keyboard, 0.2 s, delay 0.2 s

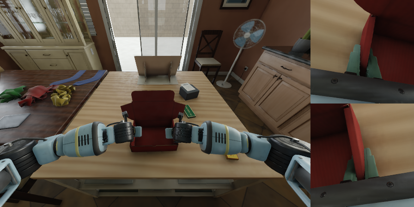R 106 537 336, -1 85 52, 100 -1 3, 9. L -124 523 339, -1 83 56, 100 -1 3, 9. Base. Head 0 42. Camera 560, 0 67 74, 100 0 0

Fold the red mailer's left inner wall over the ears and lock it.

R> x1 L> f7 s2 x2
